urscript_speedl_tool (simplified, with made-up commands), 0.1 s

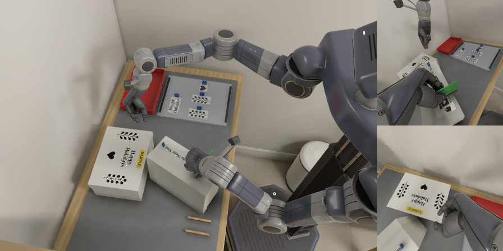R -173 971 661, 34 81 -48, -86 48 20, 8, tips 15 30 124, 15 64 125, 6 44 74, -10 40 66, -21 39 59. L 59 966 482, 23 95 23, 79 -4 -62, 1, tips 15 -38 124, 21 -54 125, 5 -55 125, -13 -53 121, -28 -51 109. Base. Camera 1209, 1 84 55, 100 -1 0

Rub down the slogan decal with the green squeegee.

right: speedl(in_tool([0.000, 0.000, 0.000, 0.00, 0.00, 0.00]), a=5)
right: rq_move(233)
right: set_thumb([0.000, 0.000, 0.000])
right: set_index([0.000, 0.000, 0.000])
right: set_middle([0.000, 0.000, 0.000])
right: set_ring([0.000, 0.000, 0.000])
right: set_little([0.000, 0.000, 0.000])
left: speedl(in_tool([0.003, 0.058, 0.003, 0.00, 0.00, 0.00]), a=5)
left: rq_move(255)
left: set_thumb([0.000, 0.000, 0.000])
left: set_index([0.000, 0.000, 0.000])
left: set_middle([0.000, 0.000, 0.000])
left: set_ring([0.000, 0.000, 0.000])
left: set_little([0.000, 0.000, 0.000])
set_base([0.000, 0.000, 0.00])
